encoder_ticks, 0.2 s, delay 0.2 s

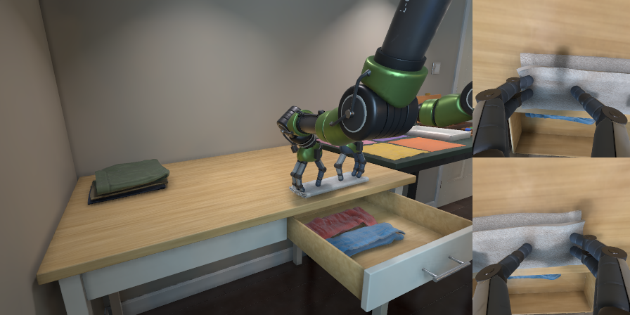R joints -5 18 68 40 -85 90, 571 -110 846, 0 0 -100, 3 -100 0, 59, tips 0 -39 146, 12 37 147, -12 37 147. L joints -9 17 70 40 -81 96, 563 78 846, 0 0 -100, 4 -100 0, 58, tips 0 40 146, 12 -36 146, -12 -36 146. Torso joints 733. Base. Camera -130 625 1184, 89 -37 -26, -39 -92 -5
1994,2256,2821,2505,1078,3067,59,0,-39,146,12,37,147,-12,37,147,1951,2238,2846,2503,1132,3142,58,0,40,146,12,-36,146,-12,-36,146,733,0,0,2048

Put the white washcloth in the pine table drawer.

1992,2258,2813,2505,1083,3067,17,0,-11,138,12,16,142,-12,16,142,1948,2240,2840,2503,1135,3142,17,0,11,138,12,-15,142,-12,-15,142,732,0,0,2048
